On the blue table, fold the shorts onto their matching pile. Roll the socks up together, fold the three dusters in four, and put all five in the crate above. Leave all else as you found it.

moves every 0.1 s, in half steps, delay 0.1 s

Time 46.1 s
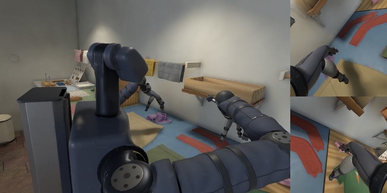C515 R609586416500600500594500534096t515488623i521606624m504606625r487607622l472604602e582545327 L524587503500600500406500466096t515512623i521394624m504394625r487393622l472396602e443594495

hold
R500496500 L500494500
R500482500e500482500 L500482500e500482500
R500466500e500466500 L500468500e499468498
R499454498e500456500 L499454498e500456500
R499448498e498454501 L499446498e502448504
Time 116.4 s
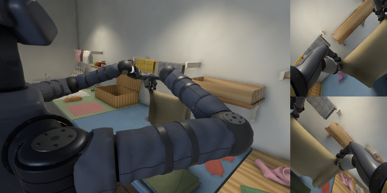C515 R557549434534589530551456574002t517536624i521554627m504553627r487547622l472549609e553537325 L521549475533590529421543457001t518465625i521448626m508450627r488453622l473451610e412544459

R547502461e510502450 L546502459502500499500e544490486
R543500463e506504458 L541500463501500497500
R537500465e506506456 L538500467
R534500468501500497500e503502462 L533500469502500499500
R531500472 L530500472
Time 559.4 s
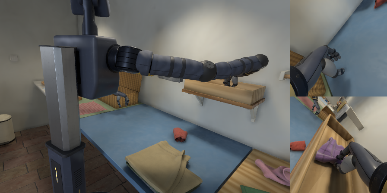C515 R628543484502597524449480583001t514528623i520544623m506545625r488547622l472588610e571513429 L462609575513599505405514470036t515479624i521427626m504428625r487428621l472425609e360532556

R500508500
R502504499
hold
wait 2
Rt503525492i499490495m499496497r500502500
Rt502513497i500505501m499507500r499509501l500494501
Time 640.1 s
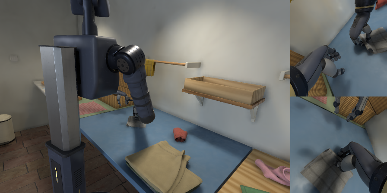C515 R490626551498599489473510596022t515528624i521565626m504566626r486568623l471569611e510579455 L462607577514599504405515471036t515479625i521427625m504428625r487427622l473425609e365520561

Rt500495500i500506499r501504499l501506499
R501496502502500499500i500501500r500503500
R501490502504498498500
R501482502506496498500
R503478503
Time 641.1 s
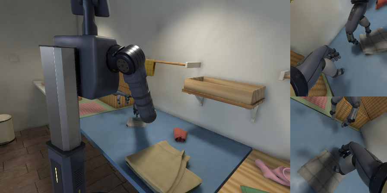C515 R492618552500600493471507595040t515519624i521574626m504575625r487575622l472577609e513578455 L462607577514599504405515471036t515479625i521427625m504428625r487427622l473425609e365520561

hold
R500498500
hold
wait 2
Rt500497501i500505501m500496498r500499500
Rt500488502i498515502m501483487r501486494l501493499
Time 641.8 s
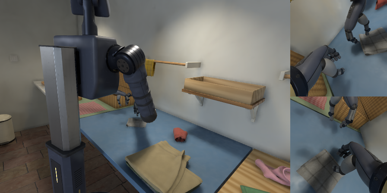C515 R492617552500600493471507595041t515518624i521575626m504574625r487574622l472577609e513578456 L462607577514599504405515471036t515479625i521427625m504428625r487427622l473425609e365520561

Rt500477501i496522501m502470467r502470476l504477491
Rt500475499i495525497m502475458r502468457l507463470
Rt500480497i496517496m502487464r503481454l506470456
Rm501498485l504486463
Rm500499494r500499490l501498481
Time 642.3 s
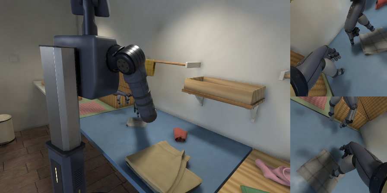C515 R492617552500600493471507595070t515489623i515605624m506544578r490540571l479538568e513578456 L462607577514599504405515471036t515479625i521427625m504428625r487427622l473425609e365520561

Rm500500497r500500498
Rr500500498l501500498
R497500499500498500500r500501497
R491498499503494503500m500500499r500500498l500500498
R485496500509486505500r500500498
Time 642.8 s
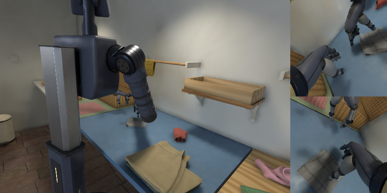C515 R491617552499600494469506595072t515488623i515606624m506544575r490540567l479538561e513578455 L462607577514599504405515471036t515479625i521427625m504428625r487427622l473425609e365520561

R476496499514480507500r500500499l500500499
R468492496520476511500l500501499
R463488494523474514500
R459482495529472516500e514504470
R456474494536472518500e517504467
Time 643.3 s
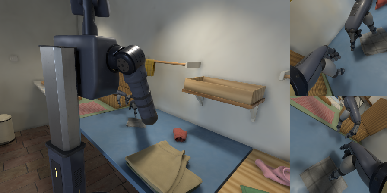C515 R481613552488599512448483584072t515488623i515606624m506544574r490540566l479539560e515580450 L462607577514599504405515471036t515479625i521427625m504428625r487427622l473425609e365520561

R460468493541476520500e514506462
R464460491545480520500e513506458
R471452493549486518500e512504456
R482450493549494518500e513504453
R496450491546504517500e513504453
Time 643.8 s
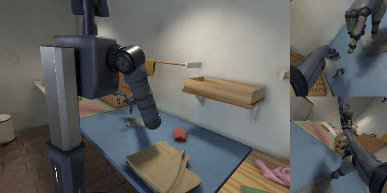C515 R472601551468581549443442559072t515488623i515606624m506544574r490540566l479539560e518581438 L462607577514599504405515471036t515479625i521427625m504428625r487427622l473425609e365520561

R511452491543514515500e514502451
R524458490537522511500e512498452
R537470489529528507500e510498452
R547482487521532504500e510496452
R554498484513534501500e509496455
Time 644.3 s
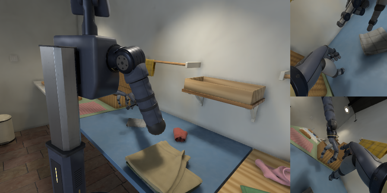C515 R480591550476559577460422547072t515488623i515606624m506544574r490540566l479539560e522580425 L462607577514599504405515471036t515479625i521427625m504428625r487427622l473425609e365520561

R554512479504536498500e507494456
R553524476496534495500
R549532473488530492500e507494465
R543536469484526492500e511490469
R534540468482520493500e508492473
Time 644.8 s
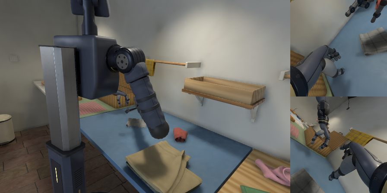C515 R494596544500563578471425560072t515488623i515606624m506544574r490540566l479539560e524579417 L462607577514599504405515471036t515479625i521427625m504428625r487427622l473425609e365520561

R526538469482516493500e505494476
R521534472484512492500e506494482
R514526477487508495500e505494485
R508518484490506496500e503496492
R505510491
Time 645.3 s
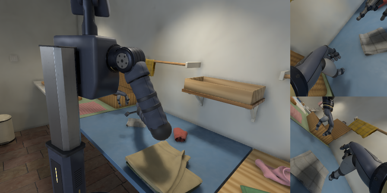C515 R501606535514574566475438574072t515488623i515606624m506544574r490540566l479539560e526577410 L462607577514599504405515471036t515479625i521427625m504428625r487427622l473425609e365520561

hold
hold
R497502503496502502500t500505501i500498500
R497502508491504504500t500515502i500490502
R495502515484504504500t500516501i500488501
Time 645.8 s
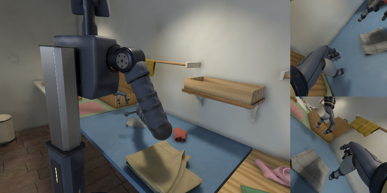C515 R501607536515576563477440577065t515493624i515602624m506544574r490540566l479539560e528577412 L462607577514599504405515471036t515479625i521427625m504428625r487427622l473425609e365520561

R491506521480506504500t500513500i500484501
R490508524476508506500t500510500i500487500
R489510524473508509500t500514500i500487500
R489510524471508508500t500514500i500488500
R489512524471508508500t500502500i500499500
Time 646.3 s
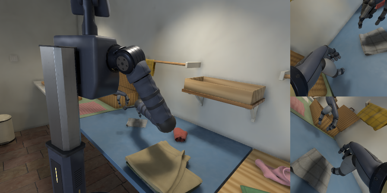C515 R498610541513589543486459590032t515515625i515580625m506544574r490540566l479539560e533574428 L462607577514599504405515471036t515479625i521427625m504428625r487427622l473425609e365520561

R491514525471508508500t500508499i500492499m500500499r500500499l500500499
R493518525471508508500t499500500i500497500m499500500r500501500l501500500
R492522523473510509500t500503500i500495500m500500501r500501500
R492526523474510511500t500504500i500495500m500500501r500500501e488496555
R492528523474512511500t501516497i501484497m500500497r500500498l500500498e488494553
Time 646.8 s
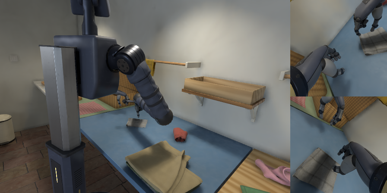C515 R495616547508598517497483599025t515519624i515574625m506544575r490541566l479539560e531573444 L462607577514599504405515471036t515479625i521427625m504428625r487427622l473425609e365520561

R494528522476512510500t500503500i500497500m500500499r500499500l499500500
R494526518480510509500t500497501i500503501
R497522514483508507500m500500502r500500501l500500501
R498518510488506507500
R498512505492504506500
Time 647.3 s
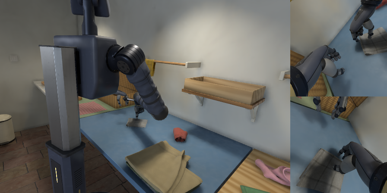C515 R494623551500600498506502600022t515521625i516572626m506543574r490540566l478539560e527573454 L462607577514599504405515471036t515479625i521427625m504428625r487427622l473425609e365520561

hold
R501500502
hold
R500500500
hold
R500504500
R500508500
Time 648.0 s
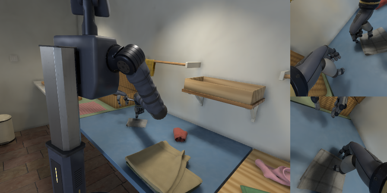C515 R494624551499600496507504600022t515521625i516573626m506543574r490540566l479539560e526572455 L462607577514599504405515471036t515479625i521427625m504428625r487427622l473425609e365520561

R500512500
R499516503499500498500
R499516503
R501514502498500501500
R501512502
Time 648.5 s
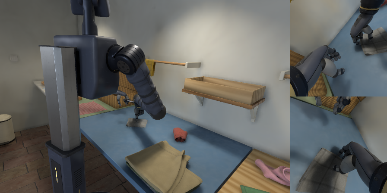C515 R493628551499600495507505600022t515521625i516573626m506543574r490540566l479539560e525573456 L462607577514599504405515471036t515479625i521427625m504428625r487427622l473425609e365520561

R501508502
R500504500
hold
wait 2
R500504500
R502508499
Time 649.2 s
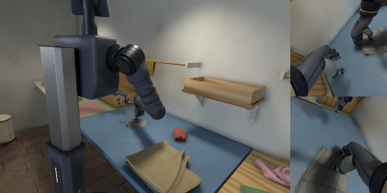C515 R494630552499600495507505600022t515521625i516573626m506543574r490540566l479539560e524573456 L462607577514599504405515471036t515479625i521427625m504428625r487427622l473425609e365520561

R500508500
R501510497i499501500
Rt500500499
R501508497
Ri499502500
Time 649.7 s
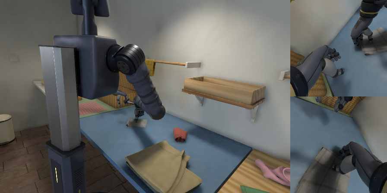C515 R493630552499600496507504600023t515520624i515572625m506543574r490540566l479539560e524573456 L462607577514599504405515471036t515479625i521427625m504428625r487427622l473425609e365520561

hold
hold
R501508497i500503500
Rt501501500
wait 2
Rt501504501i500497501
hold
Rt500505500
Rt500506500i500494500
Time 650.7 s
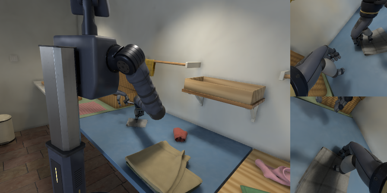C515 R493630552499600496507504600021t515522625i515572626m506543574r490540566l479539560e524573456 L462607577514599504405515471036t515479625i521427625m504428625r487427622l473425609e365520561

Rt500507500i500493500
Rt500506500
Rt500507499i500491499
Rt500507499i501491499
R503508497i501492499
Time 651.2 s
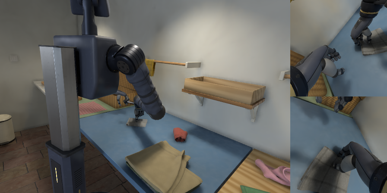C515 R493630552499600496507504600010t515528625i515564626m506543574r490540566l479539560e524573456 L462607577514599504405515471036t515479625i521427625m504428625r487427622l473425609e365520561

Ri501494500
Rt500499500i500495500
Rt500499500i500495500
Ri501494500
Ri501494500
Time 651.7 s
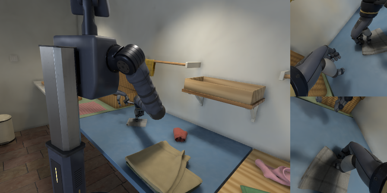C515 R493630552499600495507505600007t515528625i516557626m506543574r490540566l479539560e524573456 L462607577514599504405515471036t515479625i521427625m504428625r487427622l473425609e365520561

Ri501493499
Ri501492498
Rt500505499
Rt501515496i502486495m500500498r500500498l500500498
Rt502525492i504477490m500500497r500500497l501500497
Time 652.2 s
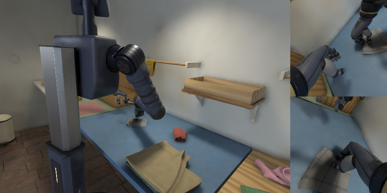C515 R494630552499600495507505600003t515529624i517551625m506543574r490540566l479539559e524573456 L462607577514599504405515471036t515479625i521427625m504428625r487427622l473425609e365520561

Rt503530488i506472485m500500497
Rt504530488i506473485m500500497r500500497l501501497
Rt504531488m500500497r500500497
R502508499m500500497l500500498
Rm500500497r500500497l500500498
Rm500500497l500500498
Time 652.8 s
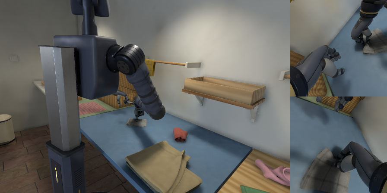C515 R493630552499600495507505600000t514532624i517548625m506544568r490540561l479540555e524573456 L462607577514599504405515471036t515479625i521427625m504428625r487427622l473425609e365520561

Rm500500497r500501497l500501498
R502506499m500500497l500501498
Rm500500497
R502508499i506472484m500501498r499501499
Rr499501499l500501499
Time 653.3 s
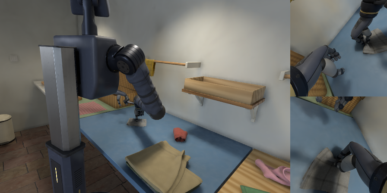C515 R493630552499600495507505600000t514532624i517548625m506544563r490541557l479541552e524573456 L462607577514599504405515471036t515479625i521427625m504428625r487427622l473425609e365520561

Rm500501499
Rr500501499
hold
Rr500502499
hold
hold
R502506499
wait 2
R501500497
R500492496502500499500
R500480496504500498500
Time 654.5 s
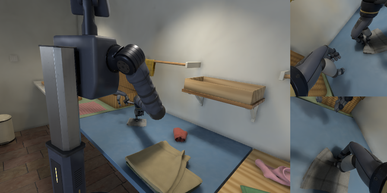C515 R493630551499600496507504600000t514532624i517548625m506545563r490543556l478542551e524573455 L462607577514599504405515471036t515479625i521427625m504428625r487427622l473425609e365520561

R501468493504500498500
R502460488504500500500
R501454487506500500500
R503454481506500500500
R504456479506498500500
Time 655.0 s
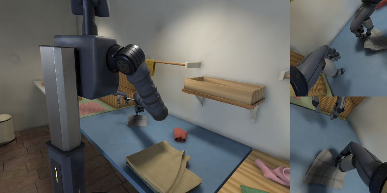C515 R494619548500600501507499600000t514532624i517548625m506545563r490543556l478542551e528573451 L462607577514599504405515471036t515479625i521427625m504428625r487427622l473425609e365520561

R506456478
R507458475504500500500
R509458475506500500500
R511460474506500500500
R513460475506502500500e525490477
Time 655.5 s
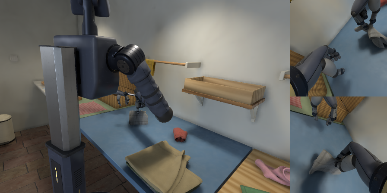C515 R496607542501600507507493600000t514532624i517549625m506545563r490543556l478542551e533572444 L462607577514599504405515471036t515479625i521427625m504428625r487427622l473425609e365520561

R513460475506502500500
R515460479506502500500
R514462481504504500500
R514466486504504498500
R511472489504502498500
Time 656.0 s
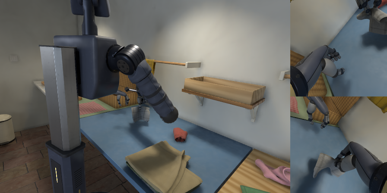C515 R500596536501599512510488599000t514533624i517549625m506545563r490543556l478542551e538570439 L462607577514599504405515471036t515479625i521427625m504428625r487427622l473425609e365520561

R510482492
R507488495503500501500
R504492498
R500498500500500500500
R500500500
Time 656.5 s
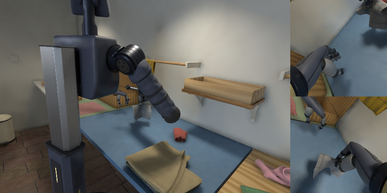C515 R502593535501599514510486598000t514533624i517549625m506545563r490543556l478542551e540569438 L462607577514599504405515471036t515479625i521427625m504428625r487427622l473425609e365520561

hold
hold
hold
hold
hold
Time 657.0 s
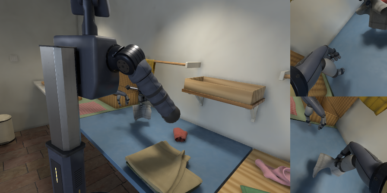C515 R502593535502599514510486599000t514533624i517549625m506545563r490543556l478542551e540569438 L462607577514599504405515471036t515479625i521427625m504428625r487427622l473425609e365520561

hold
hold
hold
hold
hold
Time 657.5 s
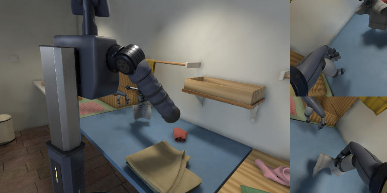C515 R502593535502599514510486599000t514533624i517549625m506545563r490543556l478542551e540569438 L462607577514599504405515471036t515479625i521427625m504428625r487427622l473425609e365520561

hold
hold
hold
hold
hold
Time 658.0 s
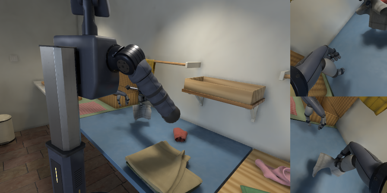C515 R502593535502599514510486599000t514533624i517549625m506545563r490543556l478542551e540569438 L462607577514599504405515471036t515479625i521427625m504428625r487427622l473425609e365520561

hold
hold
hold
hold
R503494497
R507486495
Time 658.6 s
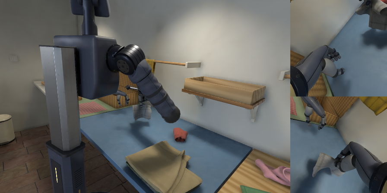C515 R502593535502599514510486599000t514533624i517549625m506545563r490543556l478542551e540569438 L462607577514599504405515471036t515479625i521427625m504428625r487427622l473425609e365520561

R512478493502498499500
R514474492502496499500
R517466489
R522462484499496498500
R523456484501496497500
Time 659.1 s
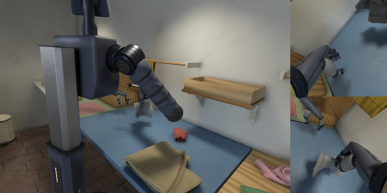C515 R505586533502599515508485599000t514533624i517549625m506545563r490543556l478542551e545565436 L462607577514599504405515471036t515479625i521427625m504428625r487427622l473425609e365520561

R528448484501496497500
R528442479502494499500
R532436478502494499500
R536432476501494497500e541452483
R537428476501494497500
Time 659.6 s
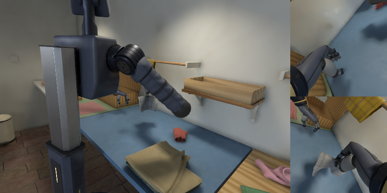C515 R514570528503599517503483599000t514533624i517549625m506545563r490543556l478542551e554555432 L462607577514599504405515471036t515479625i521427625m504428625r487427622l473425609e365520561

R537426474502494499500
R536424472502494499500
R536424472502494499500
R537424474502494499500
R539426473500494500500
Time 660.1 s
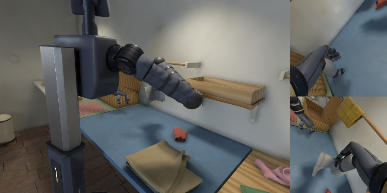C515 R524549520504598519497481598000t514533624i517549625m506545563r490543556l478542551e563541426 L462607577514599504405515471036t515479625i521427625m504428625r487427622l473425609e365520561

R538428471500494500500
R539428469502494499500
R543430467502496499500
R544432466502496499500
R546434465500494500500
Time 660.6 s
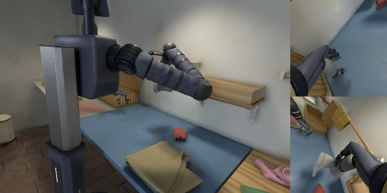C515 R535530512503598520492480598000t514533624i517549625m506545563r490543556l478542551e567529417 L462607577514599504405515471036t515479625i521427625m504428625r487427622l473425609e365520561

R550438464500494500500
R552440463499494498500
R555444462
R558448463497496499500
R562452461497494499500
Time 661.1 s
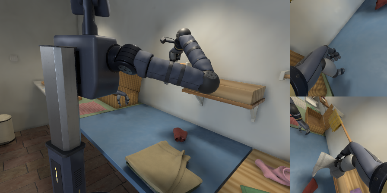C515 R549513502503598520487480597000t514533624i517549625m506545563r490543556l478542551e568520409 L462607577514599504405515471036t515479625i521427625m504428625r487427622l473425609e365520561

R564456462497494499500
R568458465497494499500
R571462468497494499500
R575468473497496499500
R579472476497496499500
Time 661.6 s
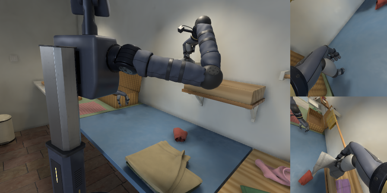C515 R568501492503598519481482597000t514533624i517549625m506545563r490543556l478542551e568515408 L462607577514599504405515471036t515479625i521427625m504428625r487427622l473425609e365520561

R581476481497496497500
R583480487495496498500
R586486492494498500500
R584494497494498500500
R579504502493498499500
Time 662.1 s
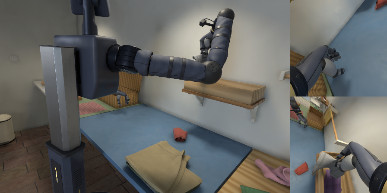C515 R591496488502599515478485596000t515533624i517549625m506545563r490543556l478542551e571511418 L462607577514599504405515471036t515479625i521427625m504428625r487427622l473425609e365520561

R573512504495498498500
R566522507493498499500
R556530509493500499500
R544536512493500499500
R534538514492500501500
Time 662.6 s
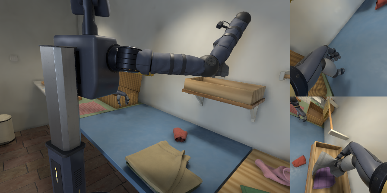C515 R609501489501600510476491597000t515533624i517549625m506545563r490543556l478542551e571507428 L462607577514599504405515471036t515479625i521427625m504428625r487427622l473425609e365520561

R526536511
R519534509496500500500
R516530506496500500500
R514524507496500502500
R509518507
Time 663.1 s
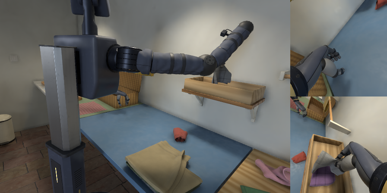C515 R616511492499600505476495597000t515533624i517549625m506545563r490543556l478542551e571507432 L462607577514599504405515471036t515479625i521427625m504428625r487427622l473425609e365520561

R504512505497500499500
R503506501
hold
hold
hold
